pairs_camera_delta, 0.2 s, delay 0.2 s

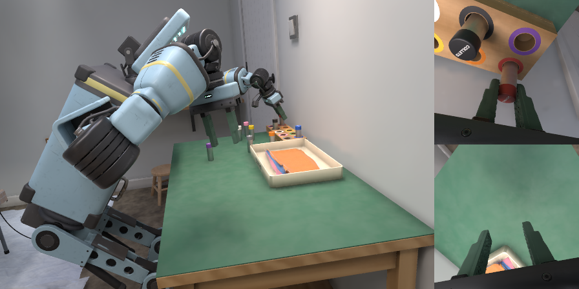R 17 -11 730, 25 94 21, -89 14 44, 45. L 298 -128 1442, 55 76 33, -23 -25 94, 22. Base. Camera 1178, -11 -96 -27

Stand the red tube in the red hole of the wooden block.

L: position x=+1 y=+6 z=+1 grip=-4
